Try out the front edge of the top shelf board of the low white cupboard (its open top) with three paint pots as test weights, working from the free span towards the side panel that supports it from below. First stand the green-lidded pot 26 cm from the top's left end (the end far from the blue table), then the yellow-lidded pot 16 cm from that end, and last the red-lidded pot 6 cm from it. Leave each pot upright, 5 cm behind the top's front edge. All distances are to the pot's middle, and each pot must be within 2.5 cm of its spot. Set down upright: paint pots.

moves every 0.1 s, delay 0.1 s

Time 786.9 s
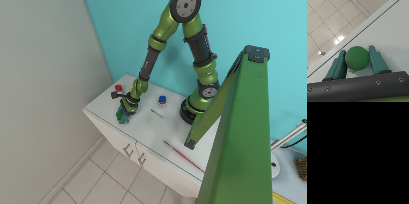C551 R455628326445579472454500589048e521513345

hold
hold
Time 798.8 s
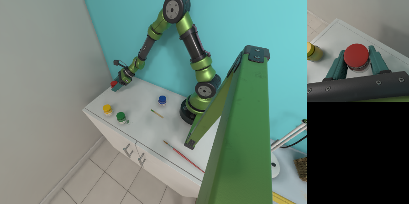C551 R434618375425562476469500595048e519520368

R472497469500484500500
R472499468500482500500
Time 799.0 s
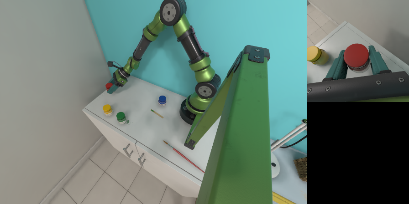C551 R428617368429562467458500591048e516522368

R471502468500482501500
R471507468500482501500
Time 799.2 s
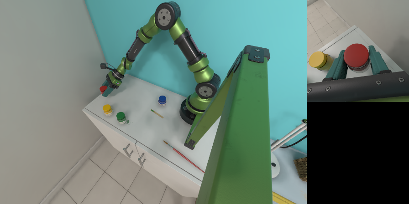C551 R422617361434562457445500584048e511526367

R474514471500485500500
R479520477500490500500
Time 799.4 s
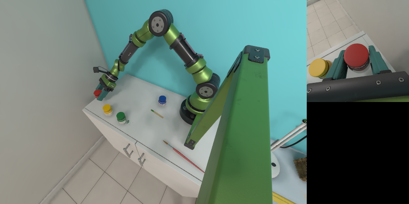C551 R416620354440562449435500576048e505532367

R487520486500495500500
R494517494
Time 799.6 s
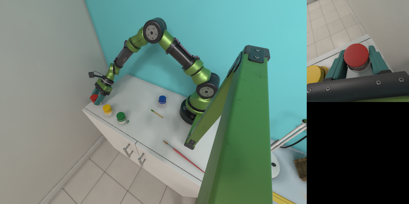C551 R413625351443562446432500573048e501537366

R498512498
R499507500500500501533
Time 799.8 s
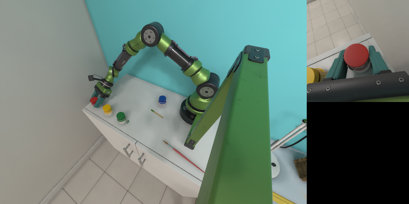C551 R412628350443562446432500573048e500538367

R500503501
hold
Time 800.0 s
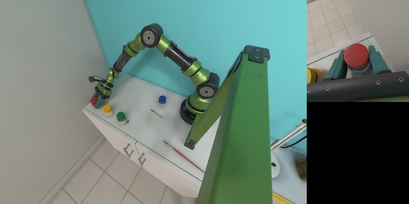C551 R412629350442561446432500573048e500540367

hold
hold
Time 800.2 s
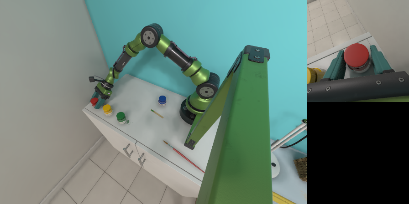C551 R412629350442561446432500573069e500540367

hold
hold
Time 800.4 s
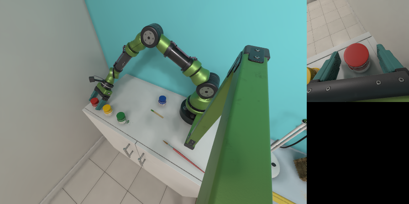C551 R412629350442562446432500573081e500540367

hold
R503495502
R507488506
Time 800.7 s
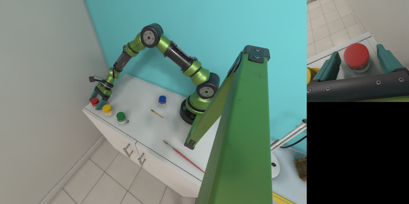C551 R412628350442562446432500573081e500539367

R510480510
R513474512
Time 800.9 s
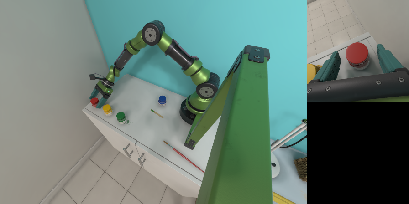C551 R415624353442561446432500573081e503535367

R516469515
R518467516
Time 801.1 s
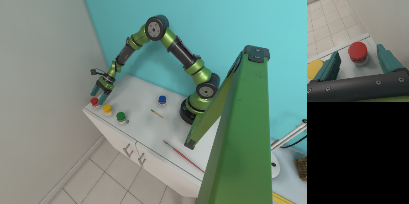C551 R418617356442561447432499573081e507530367

R516470515
R513475511
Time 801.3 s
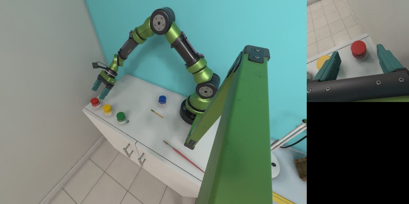C551 R422610359442562447432499573081e511526367

R509481508
R506487507
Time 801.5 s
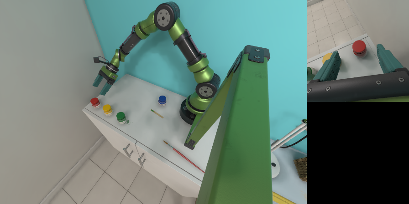C551 R424605361442562447432499573081e514523366

R504494503
hold
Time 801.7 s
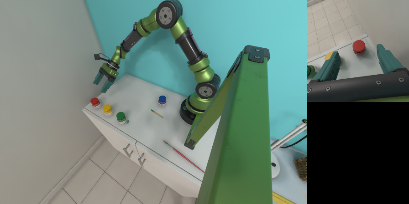C551 R425604362442562447432500573081e515522366

R500499500
hold
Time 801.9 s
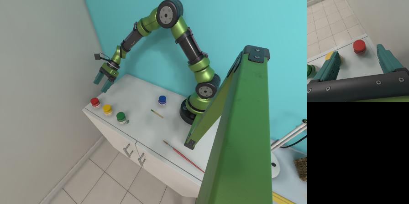C551 R425604362442562446432500573081e515522366

hold
hold
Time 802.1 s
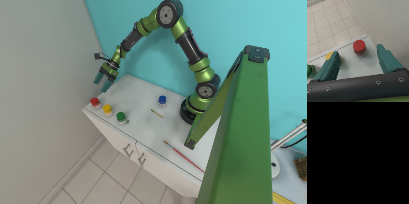C551 R425604362442562446432500573081e515522366

hold
hold
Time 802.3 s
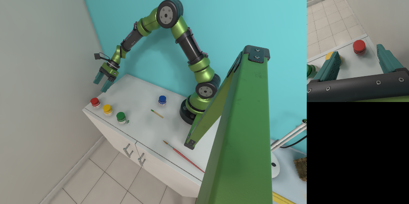C551 R425604362442562446432500573081e515522366

hold
hold
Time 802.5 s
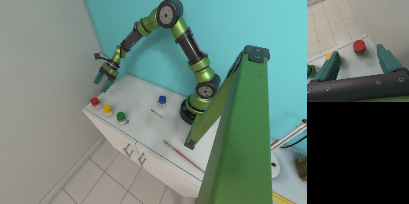C551 R425604362442562446432500573081e515522366

hold
hold
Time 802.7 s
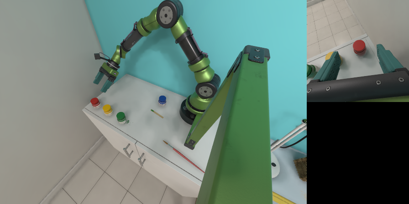C551 R425604362442562446432500573081e515522366

done
